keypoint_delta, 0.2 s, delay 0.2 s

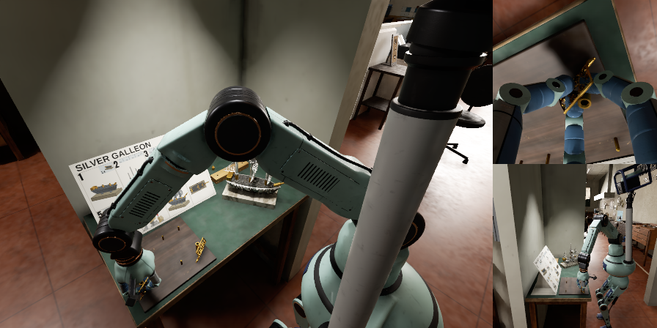R -247 673 326, 3 100 2, -97 2 22, 6, tips 0 -9 146, 11 6 146, -10 5 146. Base. Camera 705, 3 60 80, 100 -5 0

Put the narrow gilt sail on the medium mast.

R504458501494500502505500499t500507496i490495495m510495495
